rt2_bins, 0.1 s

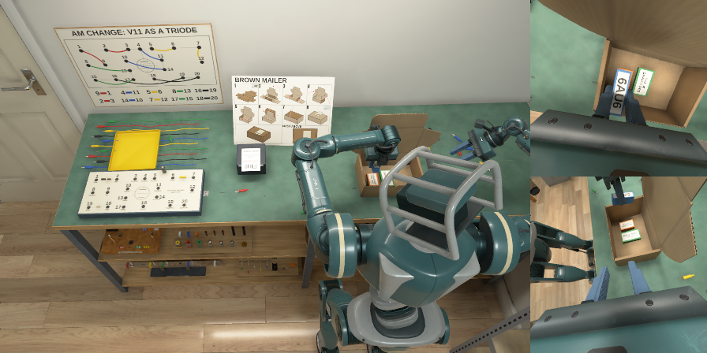R 434 -268 219, -1 67 -74, 100 1 -1, 35. L 473 -5 133, 17 0 -98, 2 -100 0, 22. Base. Camera -418 398 1360, 57 1 -82, -1 -100 -2

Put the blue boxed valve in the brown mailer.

0 128 128 128 128 128 128 174 129 107 127 127 129 128 218 128 128 128
